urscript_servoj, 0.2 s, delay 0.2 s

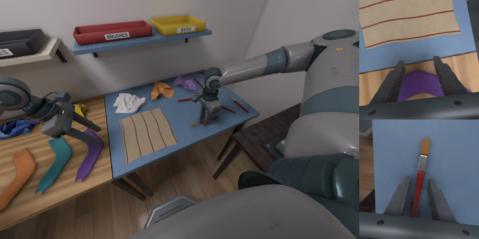R joints 110 59 -124 126 88 -71 -27, 476 -324 13, -1 -1 -100, 100 2 -1, 35. L joints 85 53 -80 120 98 -78 -24, 520 184 100, 0 -34 -94, -100 0 0, 59. Torso joints 588. Base. Head -23 49. Camera 127 -30 530, 60 -25 -76, -38 -92 0
servoj([1.9147, 1.0287, -2.1676, 2.1947, 1.5395, -1.2362, -0.4669]) # right
rq_move(185) # right
servoj([1.4817, 0.9333, -1.3895, 2.0914, 1.7169, -1.3696, -0.4232]) # left
rq_move(138) # left
set_torso([0.588])
set_base([0.000, 0.000, 0.0000])
set_head([-0.3948, 0.8578])

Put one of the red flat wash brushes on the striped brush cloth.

servoj([1.9149, 1.0281, -2.1675, 2.1990, 1.5333, -1.2363, -0.4604]) # right
rq_move(193) # right
